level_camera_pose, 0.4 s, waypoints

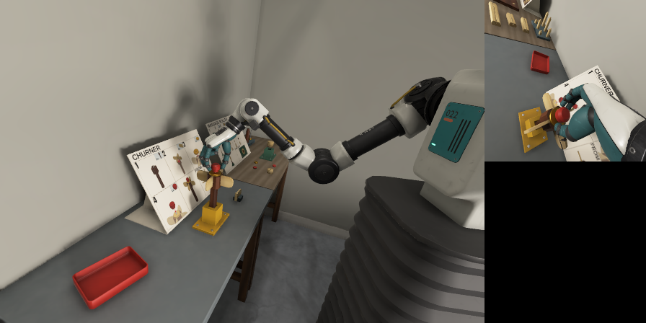R -58 325 717, 0 100 -1, -92 -1 -39, 35, tips 16 22 125, 24 72 125, 6 72 125, -10 40 61, -22 40 56. Base. Camera 563, 4 38 92, 99 -11 0
R486581429500600499408499461035t500500500i500500500m500500500r500500500l500500500 B500500500

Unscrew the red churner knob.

R485581429500600499412500547035t499500500r500500505l500500502
